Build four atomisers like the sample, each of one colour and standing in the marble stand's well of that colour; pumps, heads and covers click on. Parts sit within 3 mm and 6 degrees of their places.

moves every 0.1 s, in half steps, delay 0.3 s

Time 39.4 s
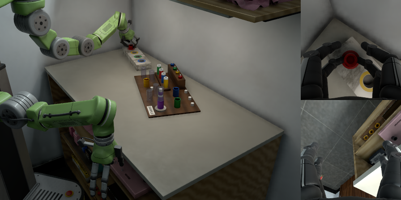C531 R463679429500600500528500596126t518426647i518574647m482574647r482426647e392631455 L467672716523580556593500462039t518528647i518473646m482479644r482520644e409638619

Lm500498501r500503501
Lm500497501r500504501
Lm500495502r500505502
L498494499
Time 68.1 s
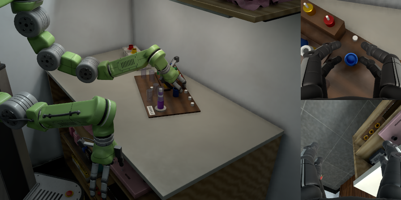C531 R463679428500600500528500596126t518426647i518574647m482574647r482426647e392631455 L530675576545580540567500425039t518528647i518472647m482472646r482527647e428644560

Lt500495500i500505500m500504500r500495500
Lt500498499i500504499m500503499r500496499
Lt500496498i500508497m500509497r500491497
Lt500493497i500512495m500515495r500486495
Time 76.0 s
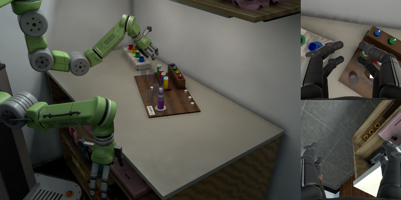C531 R463679429500600500528500596126t518426647i518574647m482574647r482426647e392631455 L500658635545580540566500425031t518524647i518476647m482477646r482523647e411648584

L541504403
L542508405
L540512408
L531518426
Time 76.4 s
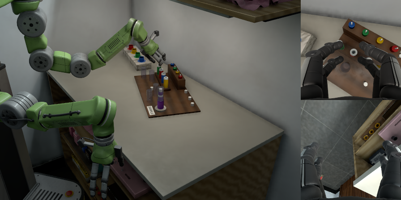C531 R463679429500600500528500596126t518426647i518574647m482574647r482426647e392631455 L509658615545580540566500425031t518524647i518476647m482476646r482524647e415646576

L519522450
L508516476
hold
hold
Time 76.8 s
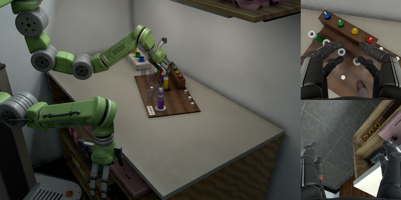C531 R463679428500600500528500596126t518426647i518574647m482574647r482426647e392631455 L517660597545580540566500425031t518524647i518476647m482476646r482524647e420645569

hold
hold
hold
hold
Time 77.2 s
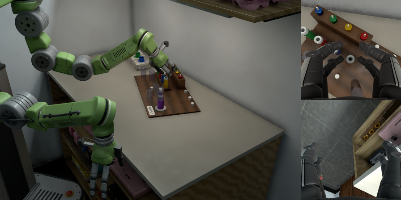C531 R463679429500600500528500596126t518426647i518574647m482574647r482426647e392631455 L519663594545580540566500425031t518524647i518476647m482476646r482524647e420646568

L499500502
hold
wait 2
L497508500
L497516500
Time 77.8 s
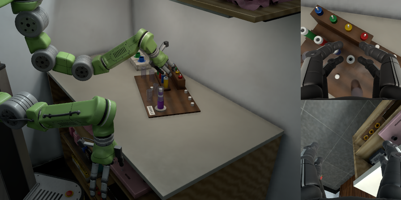C531 R463679429500600500528500596126t518426647i518574647m482574647r482426647e392631455 L519663594545580540566500425031t518524647i518476647m482476646r482524647e420646568

L497520500
L498518499
L498518499
L498516499
hold
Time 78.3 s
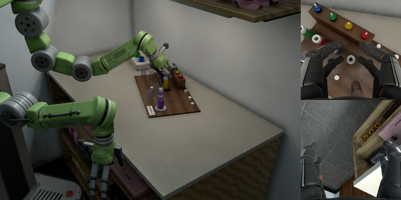C531 R463679428500600500528500596126t518426647i518574647m482574647r482426647e392631455 L519666594545580540566500425031t518524647i518476647m482476646r482524647e420647568

hold
L497498500
hold
Lt500497500i500503500m500502500r500497500
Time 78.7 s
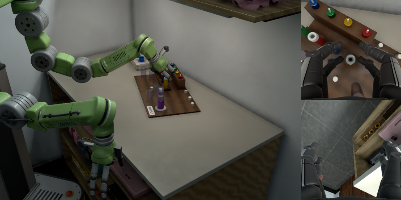C531 R463679428500600500528500596126t518426647i518574647m482574647r482426647e392631455 L519669594545580540566500425031t518524647i518476647m482476646r482524647e419648568

Lt500495500i500505500m500505500r500495500
Lt500495500i500505500r500495500
Lt500495500i500506500m500505500r500495500
Lt500496500i500505500m500505500r500495500
Lt500499500i500502500m500501500r500499500
Lt500497499i500505498m500505498r500494498
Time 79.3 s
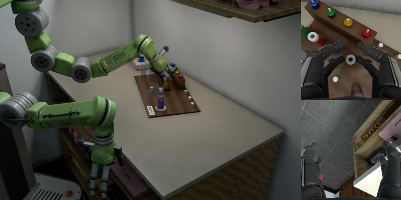C531 R463679428500600500528500596126t518426647i518574647m482574647r482426647e392631455 L519669594545580540566500425023t518519647i518480647m482480646r482520647e419648568

Lt500493497i500510496m500511496r500489496
L497494500t500490495i500515493m500516493r500484493
L497476500i500511495
L498452499t500496498m500515494
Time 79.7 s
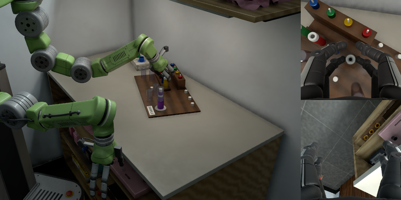C531 R463679428500600500528500596126t518426647i518574647m482574647r482426647e392631455 L519669594545580540566500425013t518515646i518486646m482482646r482517647e419648568

L498424499t500501501i500499501m500511497r500489496
L496406505t500506503i500492504m500503500r500497499
L485414531500496500500i500492503
L471438560500494500500t500501500i500499500m500509497r500491497
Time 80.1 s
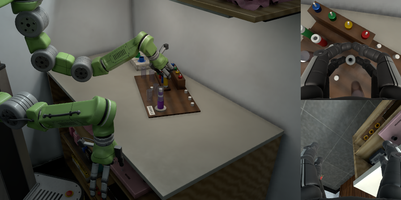C531 R463679429500600500528500596126t518426647i518574647m482574647r482426647e392631455 L519663594545580540566500425000t518508643i518495642m482483646r482516646e421645568

L459464584500494500500t500493497i500509496m500516494r500485494
L453478595500494500500r500484494
L451488598500492500500m500515494
L452490596500492500500t500501500i500499500m500511496r500489496
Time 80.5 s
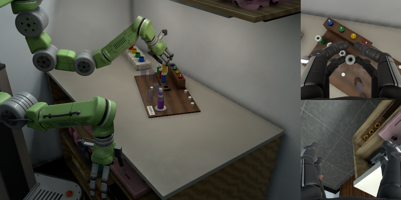C531 R463679428500600500528500596126t518426647i518574647m482574647r482426647e392631455 L516649600545580540567500426008t518513645i518489645m482482647r482517646e423640570

L452494596502492501500t500507504i500490505m500502501r500499501
L452496596502492501500m500503501r500498501
L452496596500492500500i500492503m500504500
L452496596500492500500
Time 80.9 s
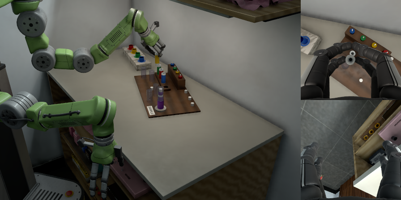C531 R463679429500600500528500596126t518426647i518574647m482574647r482426647e392631455 L507646619543580542571499429000t518508643i518495642m482483646r482516646e418640578

L452498596500492500500m500505499r500495499
L452500596502492501500m500505498
L452500596502492501500m500506498r500494498
L452502596500494500500
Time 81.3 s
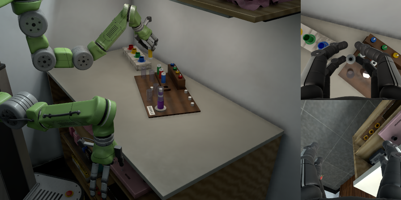C531 R463679429500600500528500596126t518426647i518574647m482574647r482426647e392631455 L498645639541580544574500433013t518515647i518486646m482482648r482518648e415640586

L452502596501494498500m500506498r500493498
L452504596501492498500r500493497
L452506596502492501500m500507497r500492497
L451508595502492501500
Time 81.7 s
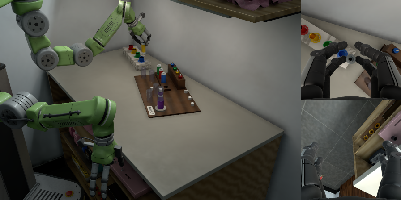C531 R463679429500600500528500596126t518426647i518574647m482574647r482426647e392631455 L488646660538580546577500437014t518515647i518485646m482483648r482518648e412640595

L452512594501492498500m500508497r500492497
L454516590501492498500
L463518572m500509497r500491496
L473520547
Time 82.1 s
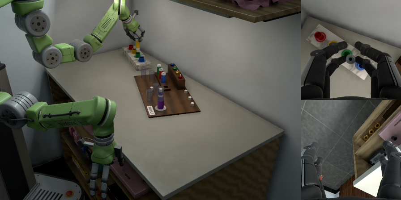C531 R463679429500600500528500596126t518426647i518574647m482574647r482426647e392631455 L479648680535580548581500441014t518515647i518485646m482483647r482517647e410638604

L486514522501498498500
Lm500510497r500490497
hold
hold
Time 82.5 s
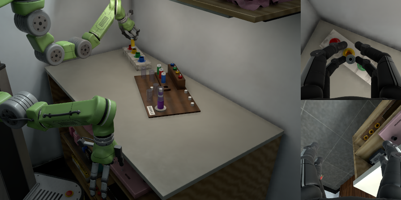C531 R463679429500600500528500596126t518426647i518574647m482574647r482426647e392631455 L471652696534580549583500444014t518515647i518485646m482483647r482517647e407638611

Lm500511497r500489497
Lm500511496
Lr500488496
L497496498m500511496
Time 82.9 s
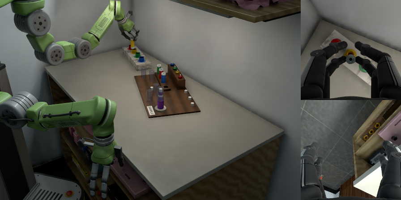C531 R463679429500600500528500596126t518426647i518574647m482574647r482426647e392631455 L471653696534580550583500444014t518515647i518485646m482483647r482517647e407638611

Lm500511496
Lm500512496r500487495
hold
Lr500486495
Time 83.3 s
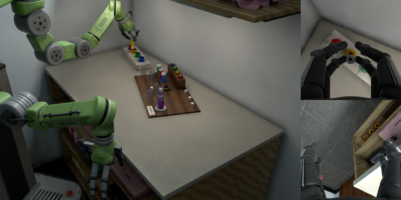C531 R463679429500600500528500596126t518426647i518574647m482574647r482426647e392631455 L471653696534580550583500444014t518515647i518485646m482484647r482517647e407638611

L501498506
L508500516r500486495
L510502520m500513495
L508502513r500485494
L502506504
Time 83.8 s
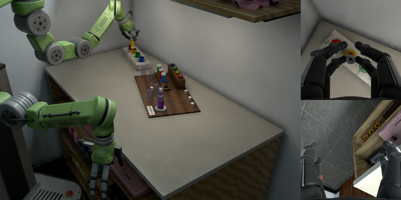C531 R463679429500600500528500596126t518426647i518574647m482574647r482426647e392631455 L472653697534580550583500444014t518515647i518485646m482484647r482517647e407638611

L498512499m500514495
L497528498
L497548498r500484494
L497552500
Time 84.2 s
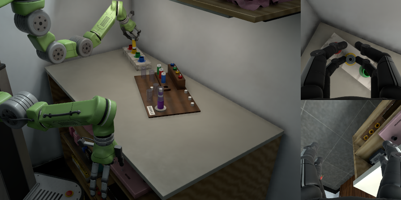C531 R463679429500600500528500596126t518426647i518574647m482574647r482426647e392631455 L473654699534580550583500444014t518515647i518485646m482484647r482517647e409637613

L497536500
L498518499m500515494
Lr500483493
L497498498
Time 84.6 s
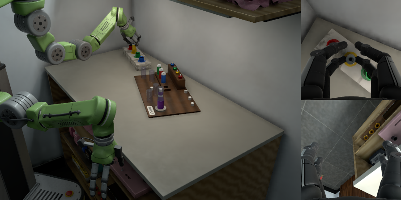C531 R463679429500600500528500596126t518426647i518574647m482574647r482426647e392631455 L473664700534580550583500444014t518515647i518485646m482484647r482517647e407641611

hold
Lm500516494r500482493
hold
Lt500505499i500495500m500510495r500488494
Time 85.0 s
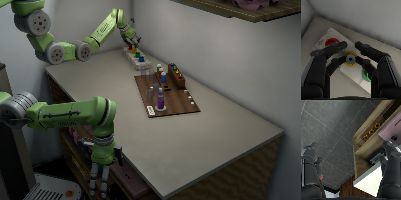C531 R463679429500600500528500596126t518426647i518574647m482574647r482426647e392631455 L473665699534580550583500444014t518515647i518485646m482484647r482517647e407642611

Lt500509499i500491500m500505495r500492494
Lt500508500m500504496r500494495
Lm500503496r500496496
Lm500503498r500497498
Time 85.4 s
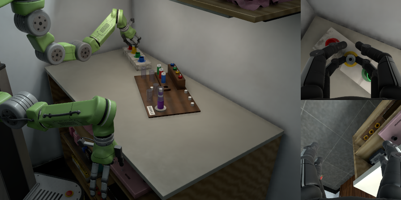C531 R463679429500600500528500596126t518426647i518574647m482574647r482426647e392631455 L473665699534580550583500444022t518519646i518481646m482483646r482516646e407642611

Lm500502499r500498499
Lm500501500r500499500
Lm500500501r500501500
Lm500499501r500502501
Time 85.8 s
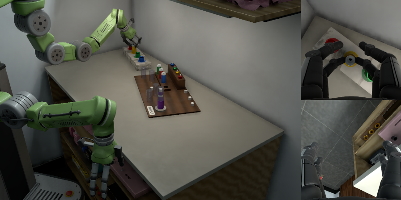C531 R463679429500600500528500596126t518426647i518574647m482574647r482426647e392631455 L473665699534580550583500444032t518524647i518476646m482482644r482517644e407642611

Lm500498501r500503501
Lm500497501r500504502
Lm500496501r500505502
hold
